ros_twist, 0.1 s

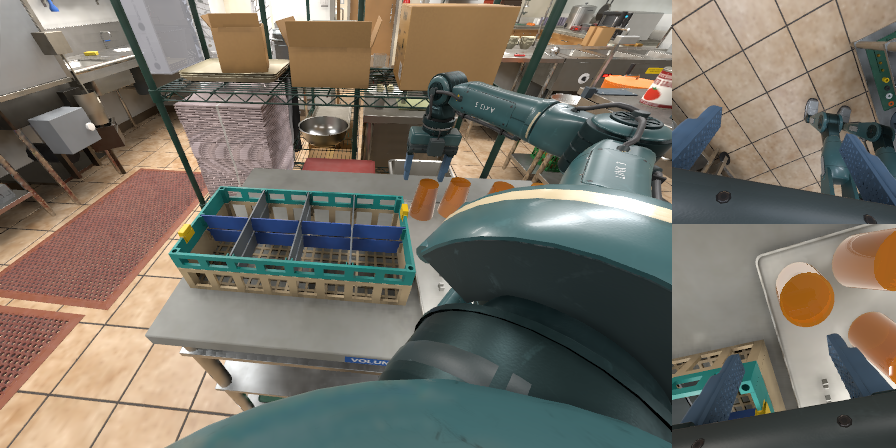R 344 -637 160, 1 0 -100, -77 -64 -1, 78. L 374 433 257, 0 0 -100, 0 -100 0, 110. Base. Head -45 42. Camera 89 -59 517, 53 -52 -67, -70 -71 0

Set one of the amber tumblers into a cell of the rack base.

right_twist: {linear: {x: -0.106, y: -0.212, z: -0.009}, angular: {x: 0.00, y: 0.00, z: 0.00}}
right_gripper: {position: 0.078}
left_twist: {linear: {x: 0.000, y: 0.000, z: 0.000}, angular: {x: 0.00, y: 0.00, z: 0.00}}
left_gripper: {position: 0.110}
cmd_vel: {linear: {x: 0.000, y: 0.000}, angular: {z: 0.00}}
head: {pan: 0.00, tilt: 0.00}
